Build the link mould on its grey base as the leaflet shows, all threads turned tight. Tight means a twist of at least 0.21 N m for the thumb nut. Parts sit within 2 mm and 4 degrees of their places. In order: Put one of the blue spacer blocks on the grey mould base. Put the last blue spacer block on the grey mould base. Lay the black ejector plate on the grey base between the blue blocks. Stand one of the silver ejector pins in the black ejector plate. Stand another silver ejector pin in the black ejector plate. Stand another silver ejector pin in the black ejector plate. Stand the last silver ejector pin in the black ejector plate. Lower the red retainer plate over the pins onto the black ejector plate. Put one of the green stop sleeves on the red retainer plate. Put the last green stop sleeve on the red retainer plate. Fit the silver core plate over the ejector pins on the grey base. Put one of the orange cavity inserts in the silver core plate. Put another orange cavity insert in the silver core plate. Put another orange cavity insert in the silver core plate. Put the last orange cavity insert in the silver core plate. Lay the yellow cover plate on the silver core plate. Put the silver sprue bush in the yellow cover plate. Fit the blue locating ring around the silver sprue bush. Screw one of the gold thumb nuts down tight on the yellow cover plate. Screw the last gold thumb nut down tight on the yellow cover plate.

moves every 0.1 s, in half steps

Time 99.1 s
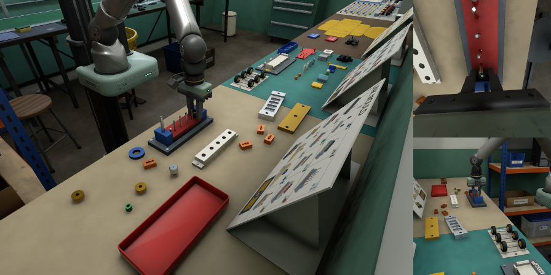C539 R490619428500600500421500562026e455506493

R500472500500506500500
R499446496499518497500
R496426488498532495500
R483432460498544495500
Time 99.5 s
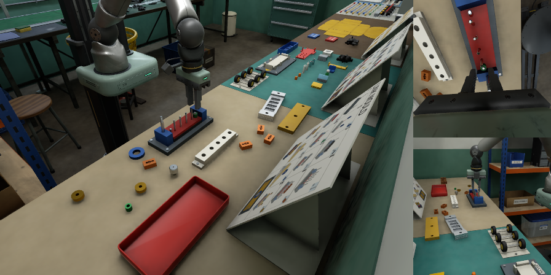C539 R489606426502600498434503575026e452502496

R470456430498550493500
R461488409498548493500
R458508404498544493508
R458520399498542493500
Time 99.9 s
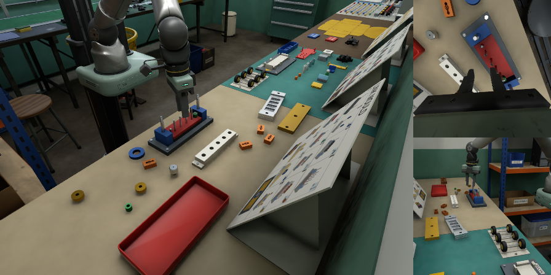C539 R481604406506600496465506593034e451505488

R458522399498540493500
R457520401498540493500
R457520401501540492500
R455520401501540492500
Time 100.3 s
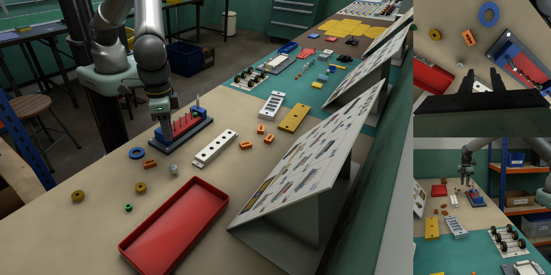C539 R471608384510599494495507600034e451514472

R455520401499540491500
R457520403499538491500
R457520401501540492500
R457522401503540492500
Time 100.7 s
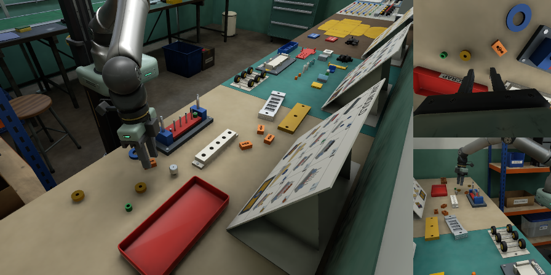C539 R462613362513599491526505596034e446527456

R457522401501540492500
R459520408501536492500
R464516417501532492500
R474512437500524494500
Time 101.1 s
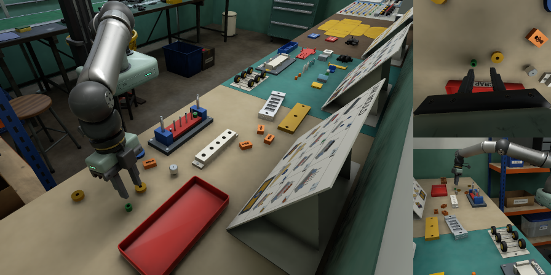C539 R454617343516598489550501586034e435544440

R484508462499516496500
R494504483499508497500
hold
hold
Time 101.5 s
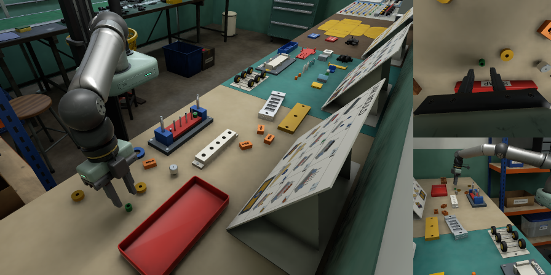C539 R452618340517598488555500584034e431549436

hold
R501508498
R501518498
R500528500
